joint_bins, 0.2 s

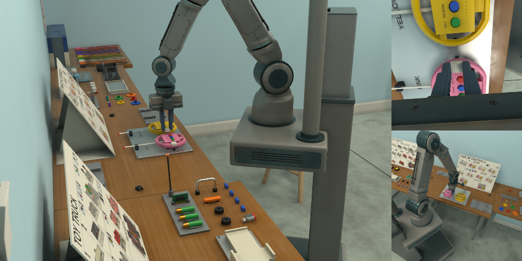R joints -23 23 -12 131 11 26 62, 420 83 58, 1 1 -100, -86 -51 -1, 17. Torso joints 471. Base. Camera -94 1601 674, 24 -90 -37, -97 -25 -3

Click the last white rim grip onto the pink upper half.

128 129 128 129 129 127 129 16 128 128 128 128
